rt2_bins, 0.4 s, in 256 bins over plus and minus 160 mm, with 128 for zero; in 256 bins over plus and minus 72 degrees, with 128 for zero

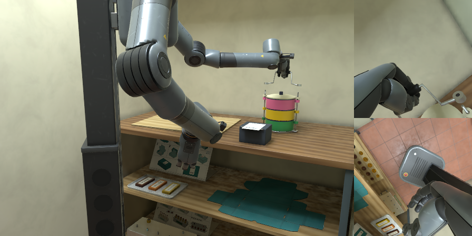R 190 -6 886, 14 92 -36, -29 -31 -91, 35, tips 17 21 124, 26 72 125, 6 73 124, -15 73 121. L 750 421 1124, 29 30 -91, -62 -66 -42, 0, tips 17 -42 122, 24 -51 124, 6 -50 123, -13 -49 120. Base. Camera -7 -1023 1244, 14 97 -21, 99 -15 -1

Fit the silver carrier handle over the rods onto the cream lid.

0 128 128 128 128 128 128 163 128 128 128 128 128 128 128 128 128 128 128 128 128 131 124 132 124 129 255 129 128 128 128 128 128 128 128 128 128 128 128 128 128 128
